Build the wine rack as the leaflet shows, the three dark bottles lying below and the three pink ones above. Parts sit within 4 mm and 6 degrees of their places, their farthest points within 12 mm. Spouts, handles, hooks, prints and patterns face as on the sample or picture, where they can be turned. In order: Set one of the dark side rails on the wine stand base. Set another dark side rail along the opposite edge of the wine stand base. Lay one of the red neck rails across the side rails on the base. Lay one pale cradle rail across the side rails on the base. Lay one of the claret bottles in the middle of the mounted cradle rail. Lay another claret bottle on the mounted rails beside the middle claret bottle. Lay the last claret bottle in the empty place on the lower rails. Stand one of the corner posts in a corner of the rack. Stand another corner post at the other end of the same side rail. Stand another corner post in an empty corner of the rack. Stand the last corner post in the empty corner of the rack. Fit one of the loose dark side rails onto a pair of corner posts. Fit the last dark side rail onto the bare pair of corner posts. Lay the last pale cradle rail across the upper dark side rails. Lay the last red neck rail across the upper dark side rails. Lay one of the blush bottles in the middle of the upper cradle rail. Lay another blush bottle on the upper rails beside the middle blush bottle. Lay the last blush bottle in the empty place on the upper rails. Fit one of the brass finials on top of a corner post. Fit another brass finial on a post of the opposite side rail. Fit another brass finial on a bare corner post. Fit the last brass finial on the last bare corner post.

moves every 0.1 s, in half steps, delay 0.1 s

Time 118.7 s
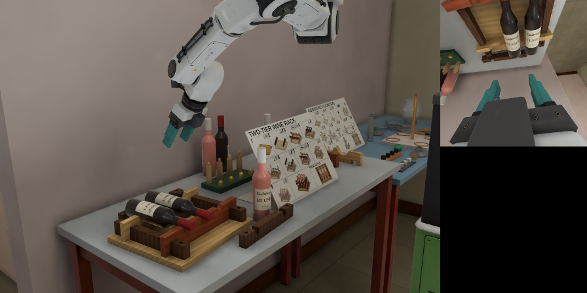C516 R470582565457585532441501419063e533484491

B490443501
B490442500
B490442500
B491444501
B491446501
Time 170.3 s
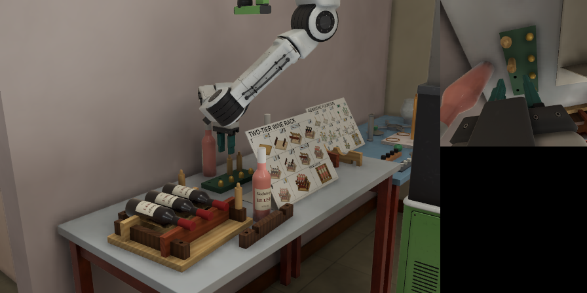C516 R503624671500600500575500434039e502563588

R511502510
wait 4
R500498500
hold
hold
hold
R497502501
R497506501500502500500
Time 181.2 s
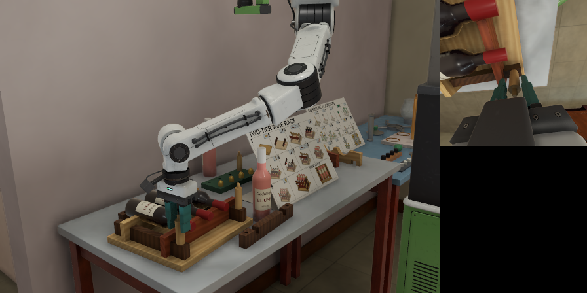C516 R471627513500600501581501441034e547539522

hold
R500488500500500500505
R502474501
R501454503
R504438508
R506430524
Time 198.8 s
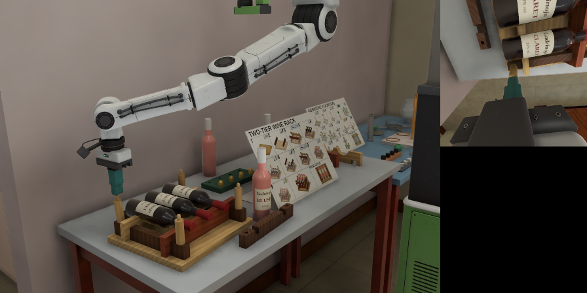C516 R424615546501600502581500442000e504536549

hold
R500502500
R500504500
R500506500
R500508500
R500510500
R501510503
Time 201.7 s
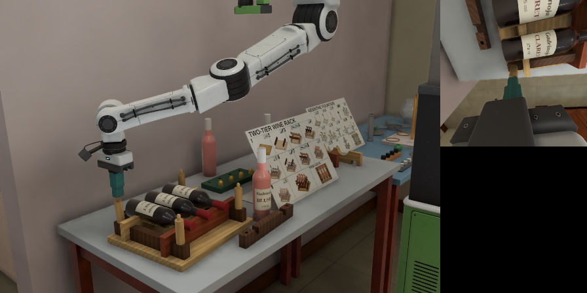C516 R425617546499600502581502442000e505537549

R502484501
R502470501
R501470498
R500482500
hold
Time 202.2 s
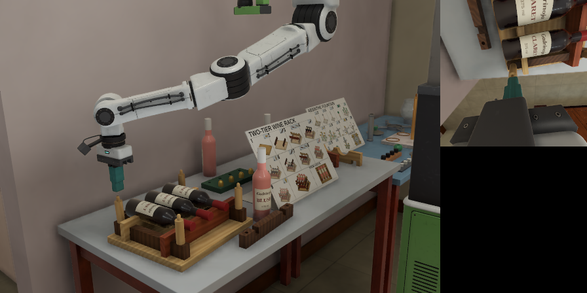C516 R425612546501600501581500442000e505535547

hold
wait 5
R503502510500502500540
R506504524500502500540e504500495
R512506543500502500540
R517508559500502500540
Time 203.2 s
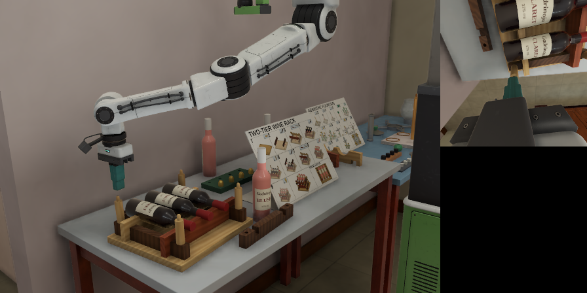C516 R426613549501600501581500441003e506536546

R524514581500502500533
R527516595500502500500
R529518602500504500500
R529522602498504499500e499520515
R526534597e497522520
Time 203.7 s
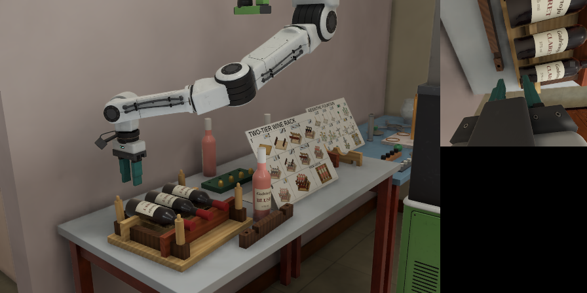C516 R432617572501600501579500439040e509542547

R525546588500502500500e495528526
R523562577500504500500e496536533
R518570566e495536537
R515572552
R512562538
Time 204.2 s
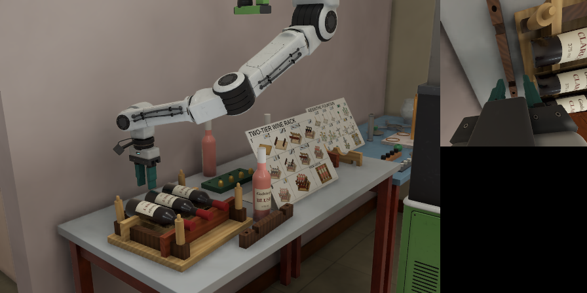C516 R438631592501600500578500437040e507550556

R508544524
R505528517
R502514507
hold
hold
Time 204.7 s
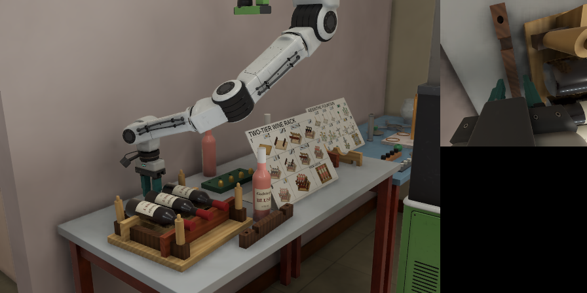C516 R439640597501600500578500437040e507554560

R500498500500502500500
hold
hold
R500510500
R498522499
R498532499
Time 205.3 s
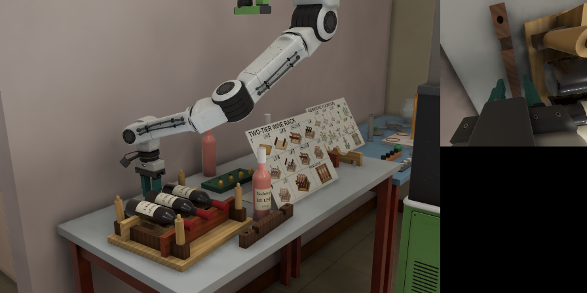C516 R439641597501600500577500437040e507554560

R500536500
R500530500
R500520500499500502500
R500508500
hold
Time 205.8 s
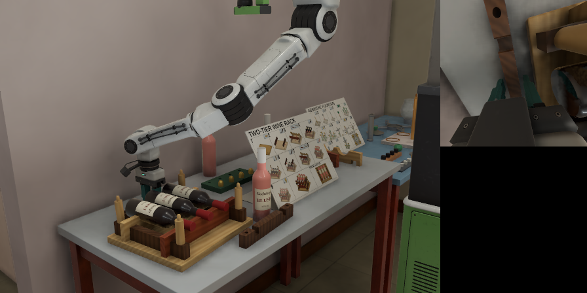C516 R439648597500600500577500437040e507557564

hold
R500500500500500500460
hold
hold
hold
hold
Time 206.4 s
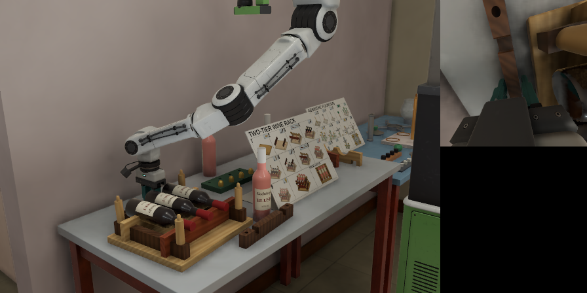C516 R439649597500600500577500437025e507557564

hold
hold
hold
R503488499
R503476499
R505454498500496500500
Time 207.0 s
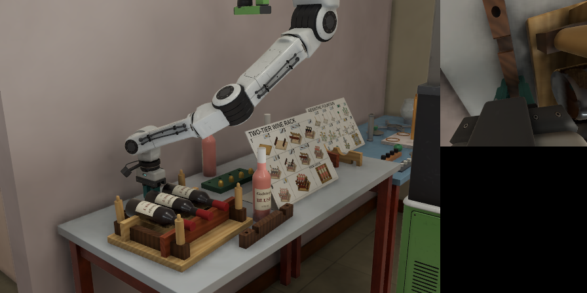C516 R439647597500600500577500436023e507556562

R507436498500492500500e504474465
R510414495500488500500e506466455
R515402495501486498500e508464454
R519400494501484498500e512466455
R521404495500480500500e513468460
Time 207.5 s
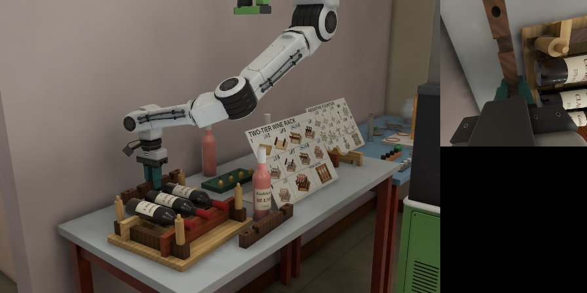C516 R442625596500600500584500445023e510549552

R526416493500474500500e516474463
R531430492501470498500e519482466
R534446489501468498500e524490470
R536460488500464500500e527498474
R538474488500462500500e532506476
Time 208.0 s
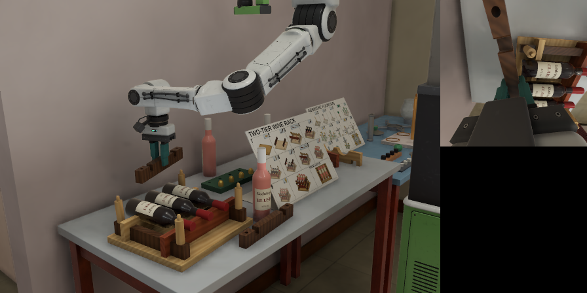C516 R449609594500600500594500466023e514545544

R540484489501462498500e533512480
R540490489501462498500e534514483
R538494488500462500500e536516483
R538498488500464500500e537518486
R540500489500464500500e536518488
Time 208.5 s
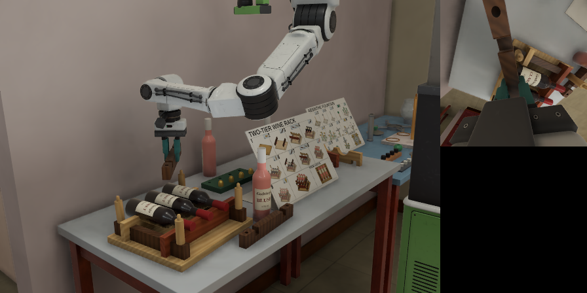C516 R460606591500600500600500504023e525549538

R540500489500462500500
R539500487500462500500
R539498487501462498500
R540498489501462498500
R540500489500462500500
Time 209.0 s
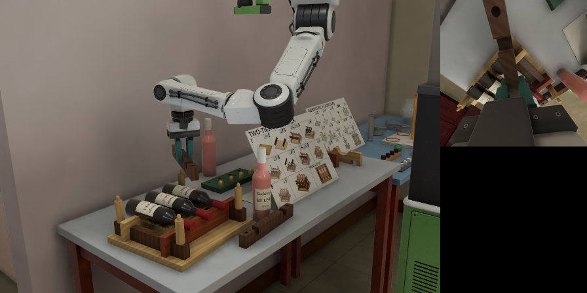C516 R471607588500600500593500538023e535554536

R538500488500464500500
R540502489501464498500
R538504488501462498500
R538508488500462500500e538506490
R538510488500464500500e534492483
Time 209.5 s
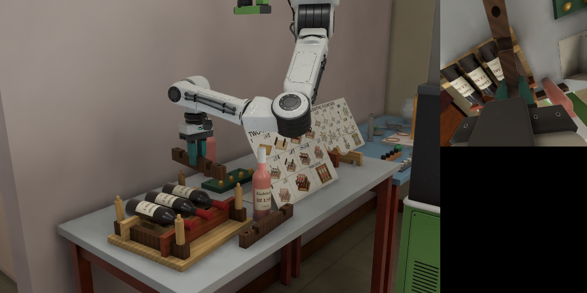C516 R481608585500600500574500567023e546559535

R534510489500470500500e530496488
R526508493500476500500
R518506496500482500500
R512504496501488498500
hold
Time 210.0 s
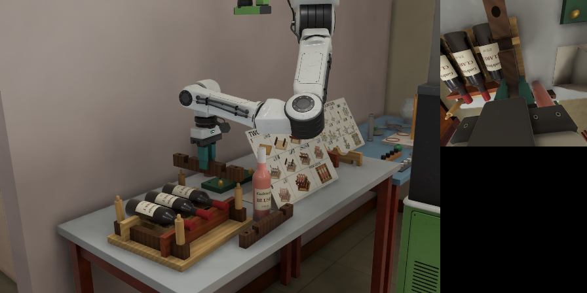C516 R487610583500600500559500581023e553560534

hold
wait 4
R502500501
R502504501498500499500
R504508501
R503510503
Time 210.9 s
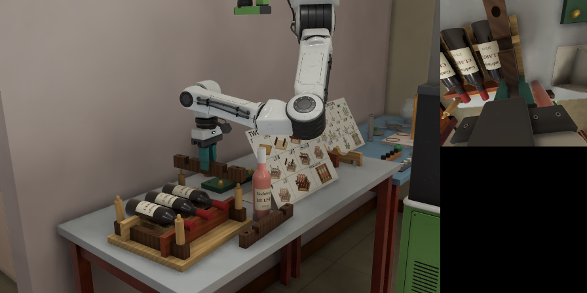C516 R487611583501600500559500581023e553560534

R502514501
R500516500
R500514500
R502510501
R500508500
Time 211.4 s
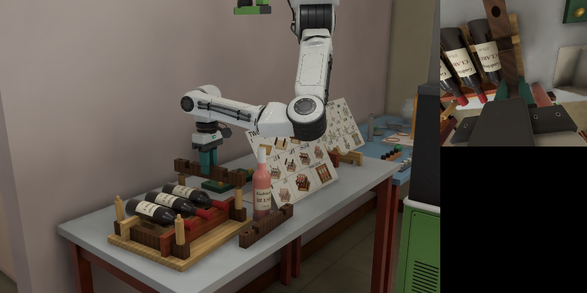C516 R488615583501600500559500581024e554561535

hold
hold
hold
R504510500
R504522500
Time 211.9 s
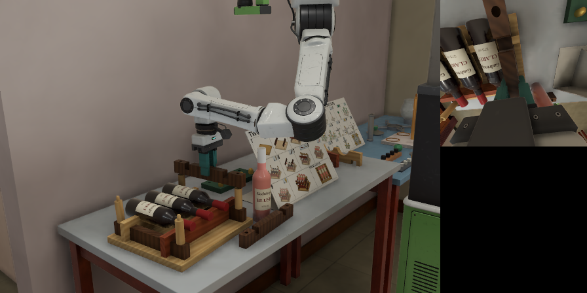C516 R488616583501600499559500581024e554562535

R504528500
R503528499
R503528499
R503524499498500499500
R503516499
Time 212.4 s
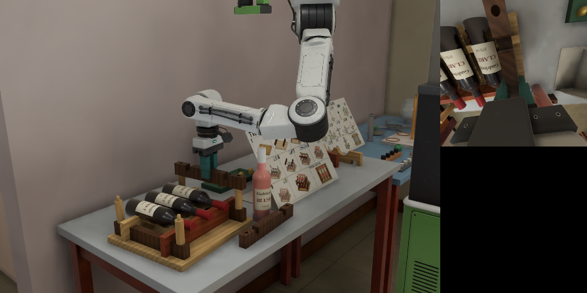C516 R488618583500600500559500581024e555562535

R503506499
hold
R503504499
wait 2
R500502500498500499512
hold
R500500500
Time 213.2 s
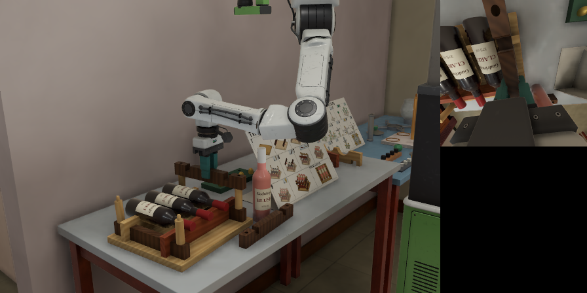C516 R488618583500600499559501581024e555562535

hold
hold
hold
hold
hold
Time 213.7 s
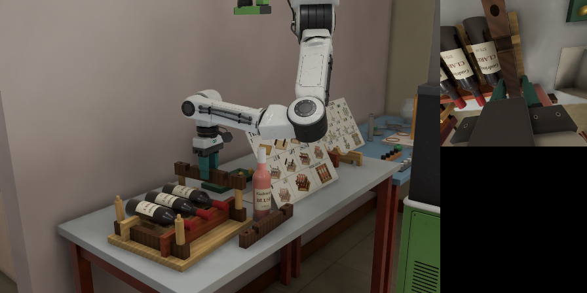C516 R488618583500600499559501581036e555562535

R500490500
R500480500
R500466500
R500454500
R502448501e483468481
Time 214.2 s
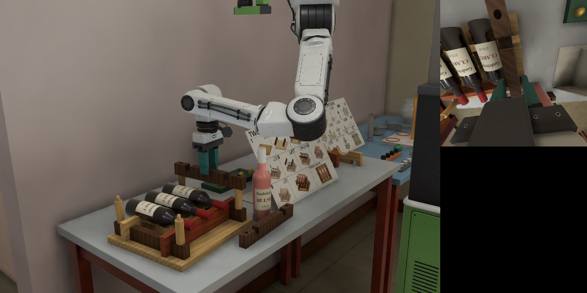C516 R488611583500600499559501581036e553560534

R502450501e478454473
R500460500e480456473
R500474500e485468482
R500486500e491482490
hold
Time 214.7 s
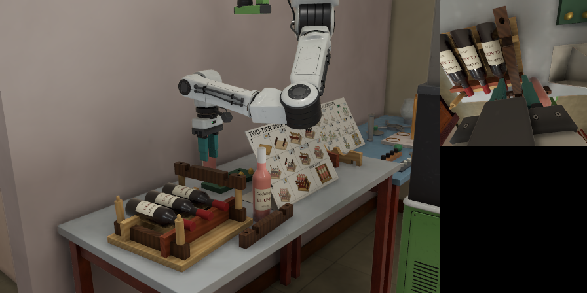C516 R488602583500600499559501581036e549551529

hold
hold
Re495484492
Re483454477
Re473430469
Re468422471
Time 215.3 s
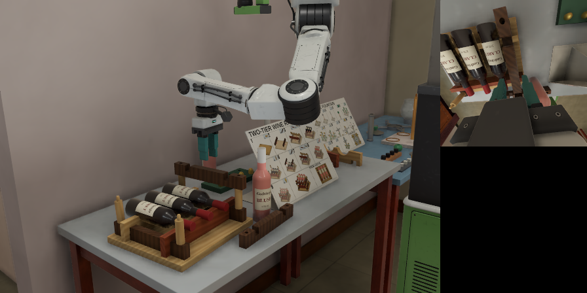C516 R488602583500600499559501581036e546543525

Re468420476
Re466420481
Re465416485
Re460414492
Re460418498
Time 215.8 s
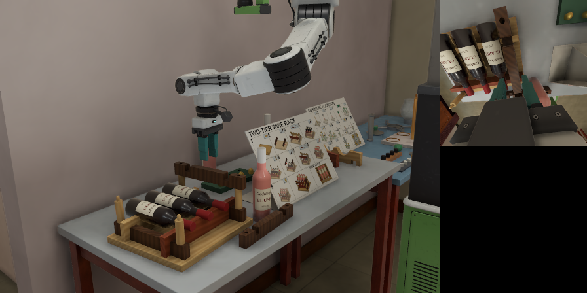C516 R488602583500600499559501581036e536522521

Re460422504
Re458420510
Re457418514
Re456422522
R502498501503500499500e464436523
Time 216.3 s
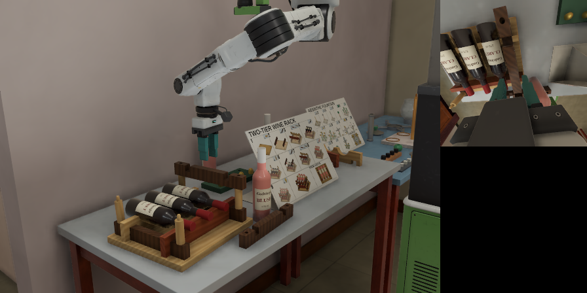C516 R488602583500600499559501581036e525501524

Re480462514
hold
hold
hold
R503500499500496500505
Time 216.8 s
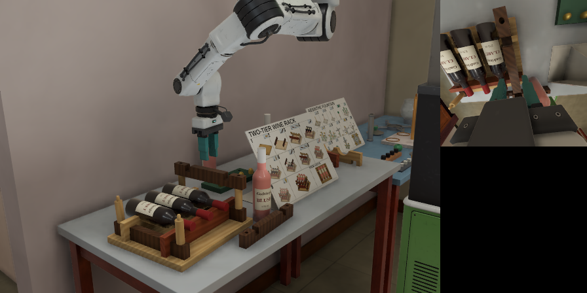C516 R488602583501600500559500581036e523496525

R508500495500492500500
R514500490500484500500
R520502486500478500500
R528502481500470500500
R534502478500464500500
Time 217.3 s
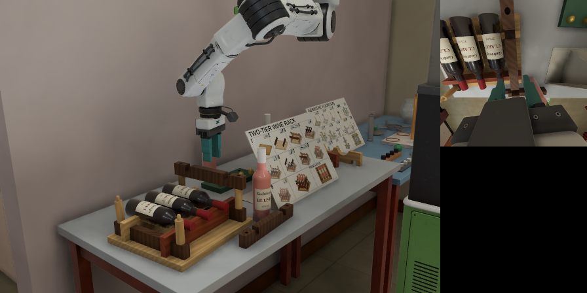C516 R492603580501600500545500589041e527497523

R537502475500462500500
R537502475500462500500e541496481
R537502475500462500500
R537502475500460500500
R537502475500460500500
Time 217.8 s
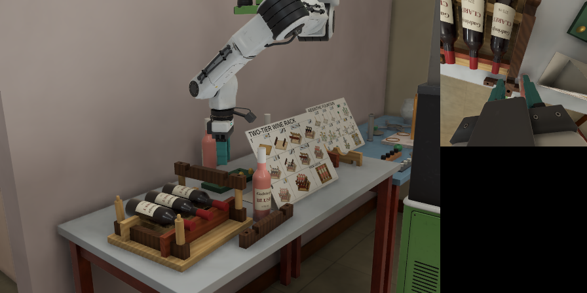C516 R502603574500600500511500599041e539497518

R537502475500462500500
R536502477500462500500
R537502475500460500500
R537502475500460500500
R535502474498462499500
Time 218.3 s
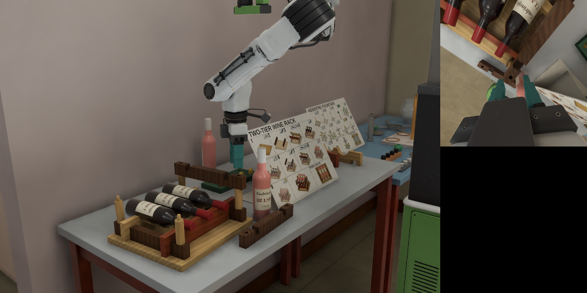C516 R510604568500600500479500598041e550498514

R535502474498462499500e548498492
R537502475500460500500e553500494
R537504475500460500500e555502495
R535508474500462500500
R532520476500464500500
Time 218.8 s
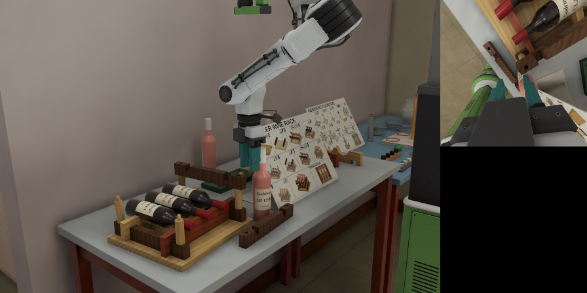C516 R520605561500600500444500583041e567499512

R531538479500468500500
R527560484500474500500
R522576487500478500500
R517592487500480500500
R512600490500484500500
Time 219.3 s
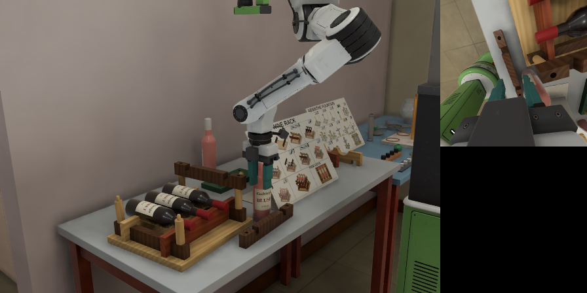C516 R526619557500600500427500568041e575509512

R511592493499488502500e504570512
R509576493499492502500
R507554494500494500500
R505534498
R502514501500498500500
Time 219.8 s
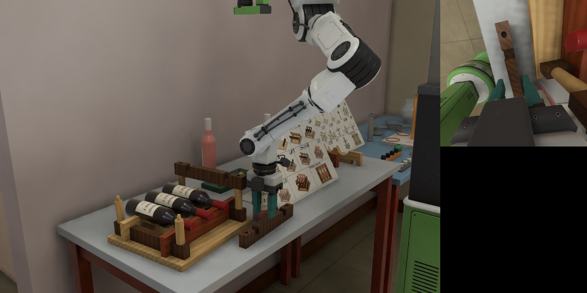C516 R529640555500600500421500561041e577526515

R501504498
hold
hold
hold
R499508502
R499520504500498500500
